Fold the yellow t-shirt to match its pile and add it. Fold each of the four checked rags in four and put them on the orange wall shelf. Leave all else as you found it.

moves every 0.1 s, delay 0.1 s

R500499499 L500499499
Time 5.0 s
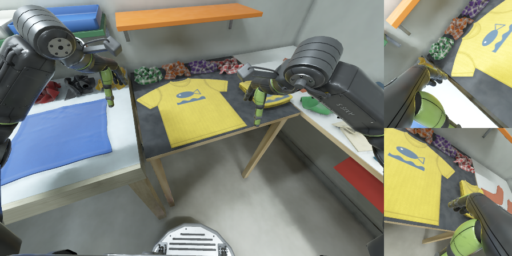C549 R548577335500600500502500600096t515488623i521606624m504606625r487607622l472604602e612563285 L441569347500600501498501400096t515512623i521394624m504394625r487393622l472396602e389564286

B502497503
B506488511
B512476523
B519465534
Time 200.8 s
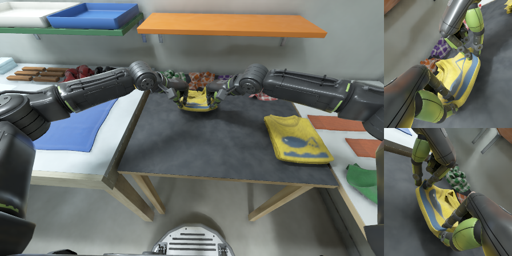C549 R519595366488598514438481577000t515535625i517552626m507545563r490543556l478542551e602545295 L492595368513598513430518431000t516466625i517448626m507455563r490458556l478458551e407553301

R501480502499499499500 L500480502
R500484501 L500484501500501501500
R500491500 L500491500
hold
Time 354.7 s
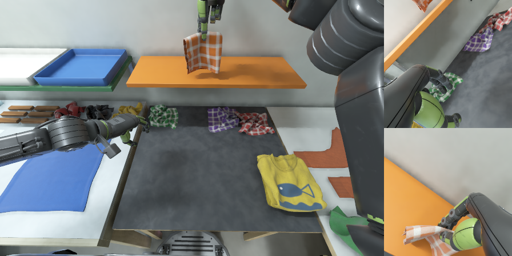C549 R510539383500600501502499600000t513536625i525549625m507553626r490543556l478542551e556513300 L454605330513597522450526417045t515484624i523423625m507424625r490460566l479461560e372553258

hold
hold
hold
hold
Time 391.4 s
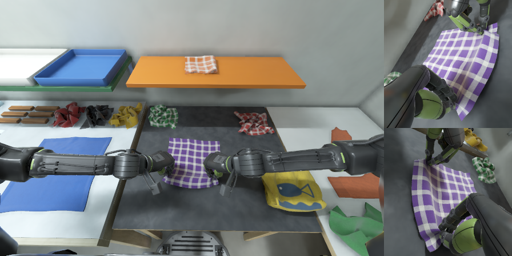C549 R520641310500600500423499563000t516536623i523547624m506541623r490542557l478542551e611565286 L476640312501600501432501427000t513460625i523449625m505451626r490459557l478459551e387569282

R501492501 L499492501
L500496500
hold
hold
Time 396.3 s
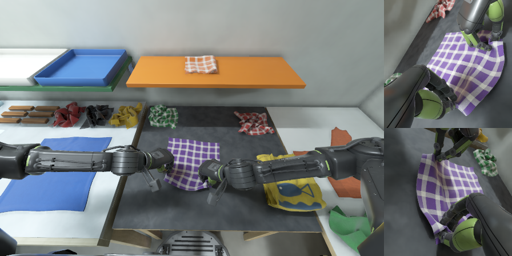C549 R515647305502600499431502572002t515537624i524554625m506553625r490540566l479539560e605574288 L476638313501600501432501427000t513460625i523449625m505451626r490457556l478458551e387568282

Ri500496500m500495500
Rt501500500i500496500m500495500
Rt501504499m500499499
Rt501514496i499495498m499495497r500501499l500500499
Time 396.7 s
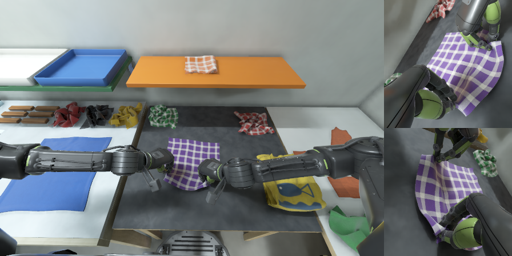C549 R515647306501600499431502572000t515536625i524551626m506550626r490540566l479539560e605574288 L476638313501600501432501427000t513460625i523449625m505451626r490457556l478458551e387568282

Rt502523492i497492496m499492495r500500497l500500497
Rt503527489i497490495m499488494l501500497
Rt503526489r500500497
Rr500500497l501501498
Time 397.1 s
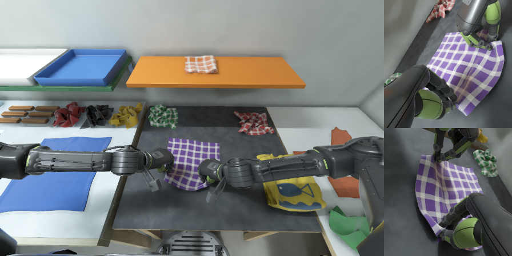C549 R515647306502600499431502572000t515539625i524550625m508551626r490540564l479539557e605574288 L476638313501600501432501427000t513460625i523449625m505451626r490457556l478458551e387568282

Rr500500497l501500498
Rr500500497l500500498
Rr500500497l500500498
Rl500500498
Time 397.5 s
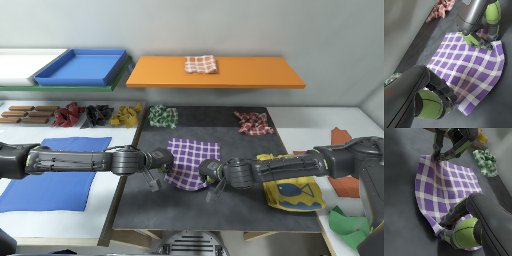C549 R515647306502600499431502572000t515539625i524550625m508551626r490540559l479540554e605574288 L476638313501600501432501427000t513460625i523449625m505451626r490457556l478458551e387568282

Rr500501498l500501498
Rr500501498l500501498
hold
Rr499501499l500501499
hold
Rr499501499
Rr500502499
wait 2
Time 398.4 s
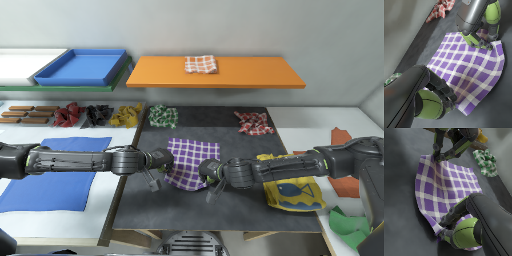C549 R515647306502600499431502572000t515539625i524550625m508551626r490543556l478541551e605574288 L476638312501600501432501427000t513460625i523449625m505451626r490457556l478458551e387568282

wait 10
R501501499 L500499499
R502499499
R503493500 L500498498
R504487502t502526489 L500497497
R505482504 L500494497500501500500
R507480506501500501500 L500491497500502500500
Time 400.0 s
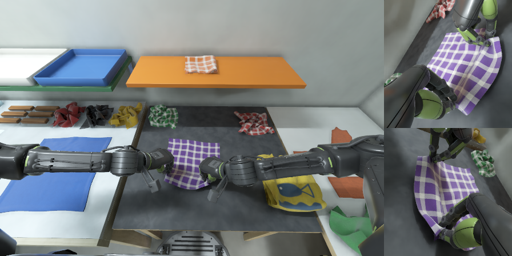C549 R517642306502600499431502572000t515539625i524550625m508551626r490543556l478541551e607571288 L476637312501600501432501427000t513460625i523449625m505451626r490457556l478458551e387567282

R509476508 L500487497500503501500
R509472509 L501482497499503501500
R507469506501500500500e508475499 L500478498499502500500
R503468502 L500474499500502500500
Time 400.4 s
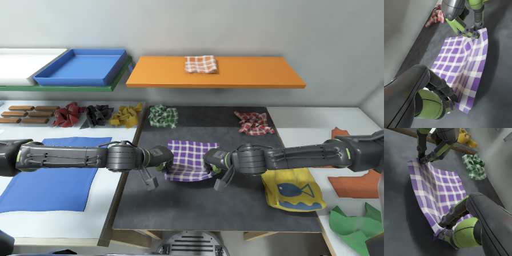C549 R520629310501600500431500572000t516539625i525550625m508551626r490543556l478541551e611562286 L476629311500600500429500430000t513459625i523449626m505451626r490457556l478458551e385563282

R501466500500500500500 L499469499e496479500
R500463499 L499464499
R501461499 L500460499
R501461499500500500500 L500458499
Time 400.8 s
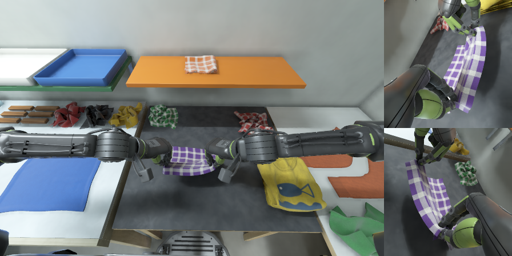C549 R520616310500600500431500572000t516539625i525550625m508551626r490543556l478541551e613552286 L476615311500600500428500430000t513459625i523448626m505450626r490457556l478458551e384554281

R500461499e501474498 L500459499
R500462499e502473497 L500461499
R500463499 L500463500
R500465498 L500466499
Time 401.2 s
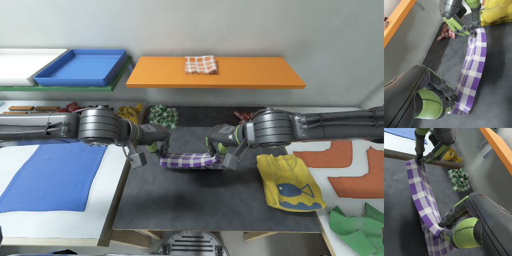C549 R520598310500600500431500572000t516539625i525550625m508551626r490543556l478541551e614542284 L476597311500600500428500430000t513459625i523448626m505450626r490457556l478458551e383545280

R500471499 L500471499e501482498
R500480499 L500479499
R501489499 L500489499
hold
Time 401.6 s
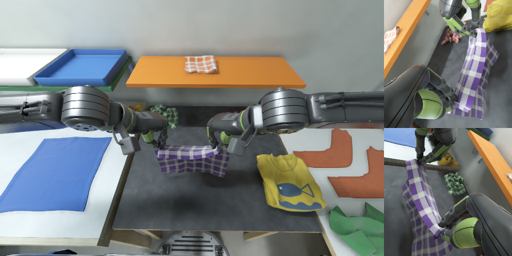C549 R520591310501600500431500572000t516539625i525550625m508551626r490543556l478541551e614537283 L476590311500600500428500431000t513459625i523448626m505450626r490457556l478458551e383540280

hold
R500500499
L500499499
hold
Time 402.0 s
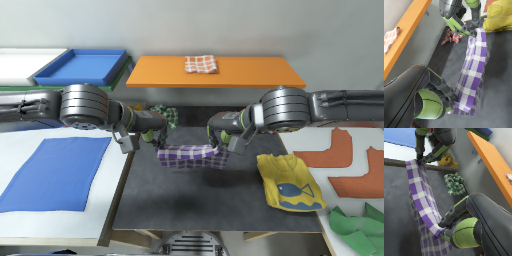C549 R520591310501600500431500572000t516539625i525550625m508551626r490543556l478541551e614537283 L476590311500600500428500431000t513459625i523448626m505450626r490457556l478458551e384540280

hold
hold
hold
hold
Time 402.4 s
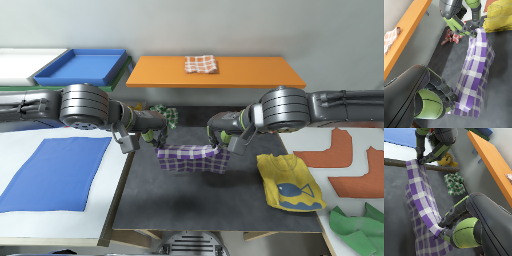C549 R520591310501600500431500572000t516539625i525550625m508551626r490543556l478541551e614537283 L476590311500600500428500430000t513459625i523448626m505450626r490457556l478458551e384540280

hold
hold
hold
hold
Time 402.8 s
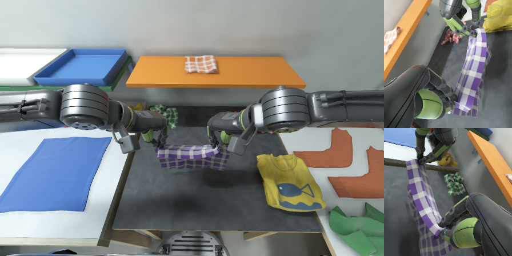C549 R520591310501600500431500572000t516539625i525550625m508551626r490543556l478541551e614537283 L476590311500600500428500431000t513459625i523448626m505450626r490457556l478458551e384540280

hold
hold
hold
hold
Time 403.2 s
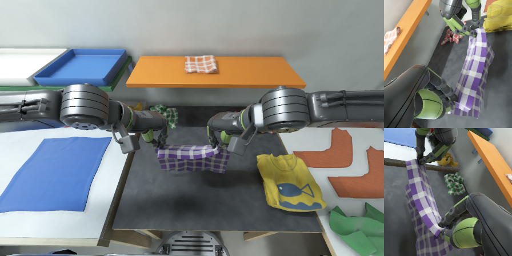C549 R520591310501600500431500572000t516539625i525550625m508551626r490543556l478541551e614537283 L476590311500600500428500431000t513459625i523448626m505450626r490457556l478458551e384540280

hold
hold
hold
hold
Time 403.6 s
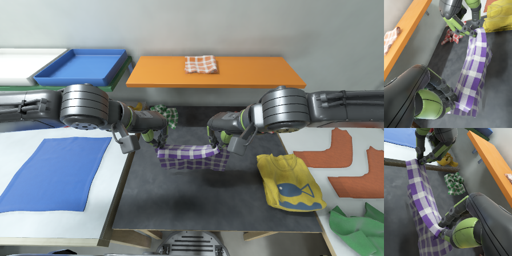C549 R520591310501600500431500572000t516539625i525550625m508551626r490543556l478541551e614537283 L476590311500600500428500431000t513459625i523448626m505450626r490457556l478458551e384540280

hold
hold
hold
hold
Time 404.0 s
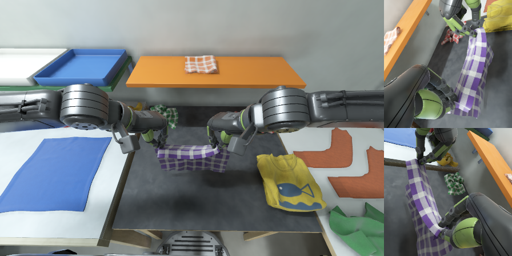C549 R520591310501600500431500572000t516539625i525550625m508551626r490543556l478541551e614537283 L476590311500600500428500430000t513459625i523448626m505450626r490457556l478458551e384540280

hold
hold
R501504504 L499504504
R502509509 L498509509
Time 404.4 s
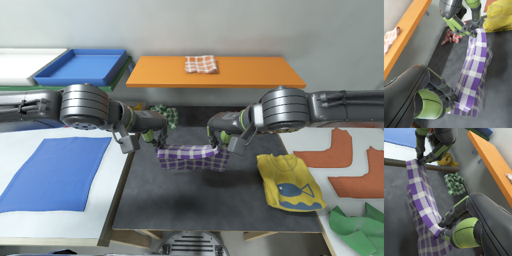C549 R520592311501600500431500572000t516539625i525550625m508551626r490543556l478541551e614537284 L476591312500600500428500430000t513459625i523448626m505450626r490457556l478458551e384540280

R503515516 L498515516
R504518521 L498519521
R503520524 L499520523i498511496
R502519524 L500519524
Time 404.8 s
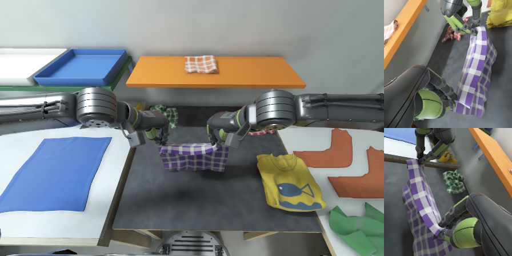C549 R521599319501600500431501572000t516540625i525550625m508551626r490543556l478541551e613542285 L476598320500600500428500430000t515455624i524445627m505454624r490457556l478458551e385544282

R502518525e496507506 L500518525
R502517525 L500518525
R501517525 L500518524m500505497
R500518525 L500517524
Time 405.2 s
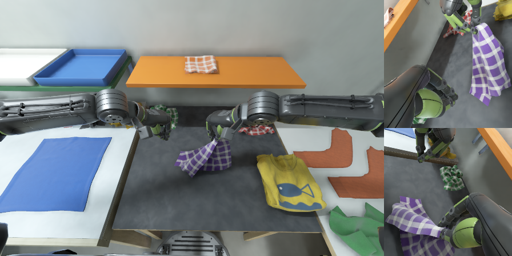C549 R521608332501600500431501572000t516540625i525550625m508551626r490543556l478541551e610545288 L476607332500600500428500431000t516453623i525449626m505455624r490457556l478458551e388548286

R501518525 L501517524t500496498i498505498m501499499l500500501
R501518524 L501518524r500501502l501501502e511506511
R501519523 L501519524t500494498m501500499r500501503l501501503e513506512
R501519523 L500519523t500492497i497507497m500502499r500500501l501500500
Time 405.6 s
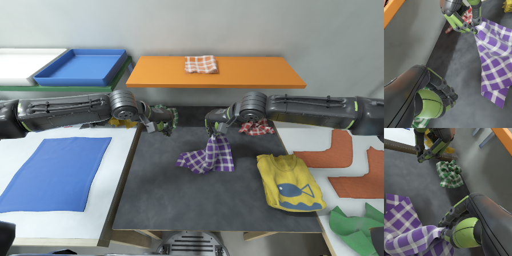C549 R522617343501600500431501572000t516540625i525550625m508551626r490543556l478541551e606550291 L476616343500600500428500431000t517453623i525448626m506453624r490458558l479459553e393551290

R501518524 L500519523t499499500i498504499m500499501r500499498l500499498
R501517524e486507510 L500517524t499501500i499503499m500498501r499500500l501500500
R501516525 L500516525r500501502l500501503
R501514525 L501514525t499501500m499498501r500502504l500502504
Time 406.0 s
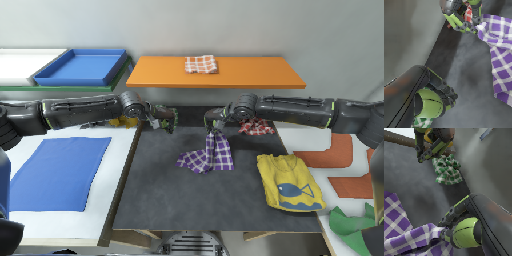C549 R522624352501600500431501572000t516540625i525550625m508551626r490543556l478541551e601554295 L476623353500600500428500431000t517454623i525447626m506452624r490458558l479459553e398555295

R501511520 L501511520t499500499r500501504l500501503
R500506515 L501506514
R500503507 L500502507r500500501
Lr500500499
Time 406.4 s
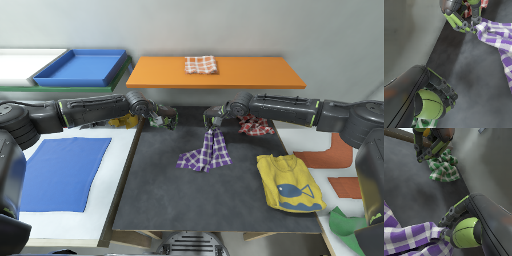C549 R522628359501600500431501572000t516540625i525550625m508551626r490543556l478541551e597557297 L476627360500600500428500431000t516455623i525448626m505452624r490459562l478460556e402558297

Ll501500499
R501498499
hold
L500499498
L502500491502498498500t499507501i501496501m500492502r500500501l500500501
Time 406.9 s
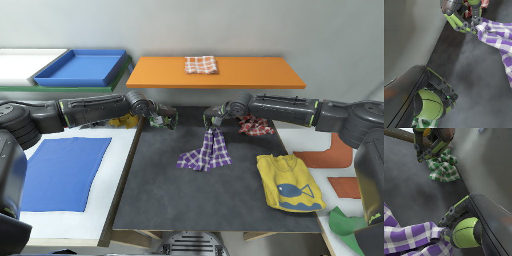C549 R522628359501600500431500572000t516540625i525550625m508551626r490543556l478541551e597557297 L476627360500600500428500430000t516455623i525448626m505452624r490459561l479460555e402558297

L505501483504497496500t499519502i501485501m499485502r500500502l500500503
L508502474506496494500t499526501i500481501m500475502l500501504
L512503468508495493500t500521500i500483500m501481500r500500502
L515504466509494492500i499489498m501488499r500500502l500500502
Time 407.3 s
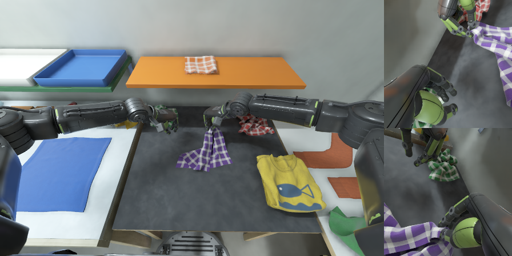C549 R522628359501600500431500572000t516539625i525550625m508551626r490543556l478541551e597557297 L479628352506600507432510427027t515475624i525432627m504432627r490459563l479461558e396562292

L517505469509494492500t500504500i499495499r500500502
L519505473508494494500i499498499r500500502
L520505476506494496500
L523505478505494497500t500499501m501501500r500501501
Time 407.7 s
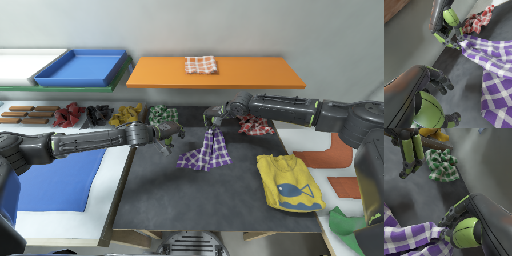C549 R522628360501600500431500572000t516539625i525550625m508551626r490543556l478541551e597557298 L488630339515597521441526423042t515482624i524425626m505425626r490459565l478461560e395576286

L525505479504494498500e516525503
L527505479504495498500t500499500e520524505
L528506479504495498500
L530506481504494498500
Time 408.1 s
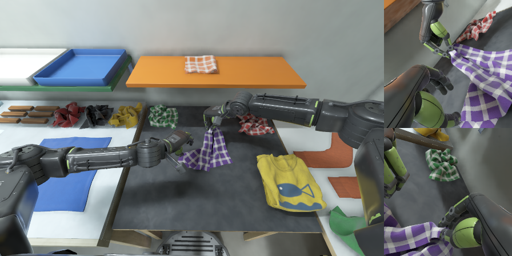C549 R522627360501600500431500572000t516539625i525550625m508551626r490543556l478541551e597556298 L498632332517595527448532421040t515481625i524425626m506426626r490460566l478461560e402587287

L532507483504494498500
L534508485504495498500
L533508486504495498500e536523502
L528506489503496498500
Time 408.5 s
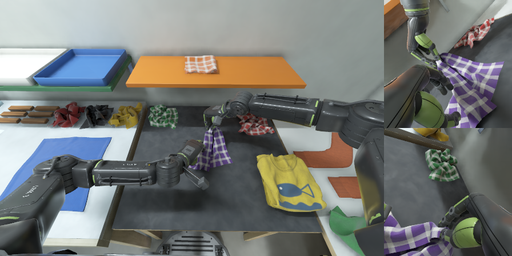C549 R522627360501600500431500572000t516539625i525550625m508551626r490543556l478541551e597556298 L513636325517592534457539418040t515481624i524425626m506426626r490460566l478461560e417599288

L521504493502497499500
L511502496501498499500
hold
hold
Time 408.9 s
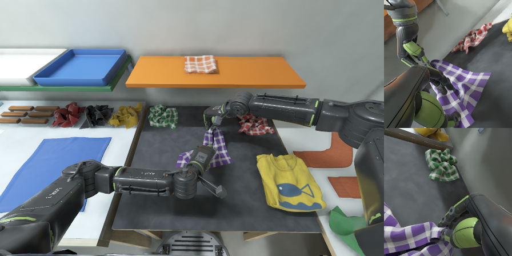C549 R522627360501600500431500572000t516539625i525550625m508551626r490543556l478541551e597556298 L519637323518591537460541418040t515481624i524425626m506426626r490460566l478461560e423603287

hold
hold
L499499500
hold
hold
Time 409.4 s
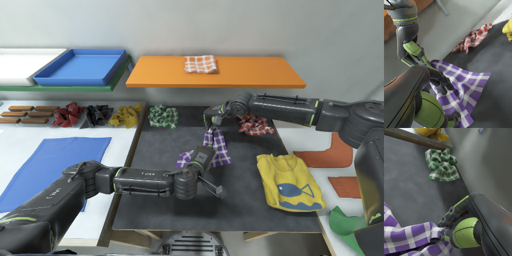C549 R522627360501600500431500572000t516539625i525550625m508551626r490543556l478541551e597556298 L519637323518591537460541418040t515481624i524425626m506426626r490460566l478461560e423603287

L499499499
hold
L499499499
L500500499
L502506500
L504512501
L503512501
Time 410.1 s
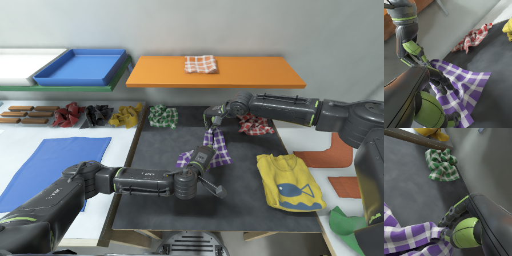C549 R522627360501600500431500572000t516539625i525550625m508551626r490543556l478541551e597556298 L520640324518591536460541418040t515481624i524425626m506426626r490460566l478461560e424604286

L501510500
L500508499
L500505499
L500502499
